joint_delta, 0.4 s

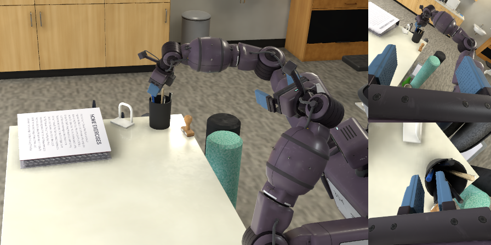R joints 10 123 9 70 -75 72 -153, 658 -692 161, 27 -32 -91, -56 -82 12, 22. L joints 112 18 -4 123 62 -89 -131, 474 -66 421, 28 -96 -7, -91 -29 28, 94. Torso joints 128. Camera 1036 1094 950, -24 -86 -45, -97 25 4

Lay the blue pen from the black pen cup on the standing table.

R502482487522483478515500
